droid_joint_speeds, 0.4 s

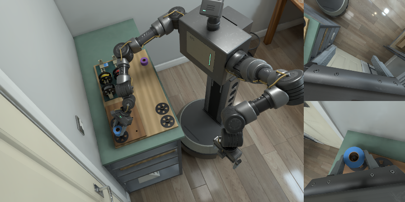R joints 78 14 -94 75 -47 -38 -54, 717 -67 120, 65 13 -75, 19 -98 -1, 55. L joints -21 135 14 107 -63 35 130, 438 491 365, 0 0 -100, 0 100 0, 110. Torso joints 796. Base. Camera 834 691 1500, -24 -48 -84, -79 60 -12

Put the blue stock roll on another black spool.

[-0.16, -0.03, -0.13, -0.16, 0.34, 0.02, -0.19, 0.54, 0.00, 0.00, 0.00, 0.00, 0.00, 0.00, 0.00, 0.00, 0.000, 0.000, 0.000, 0.000]
